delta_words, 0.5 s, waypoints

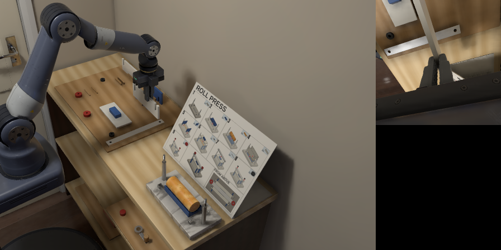R -110 945 1312, 0 100 1, 81 0 58, 7. Base. Camera 1122, 3 63 77, 100 -4 0

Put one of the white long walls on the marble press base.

R right 82 up 4 near 174 tipaway 0 close 7
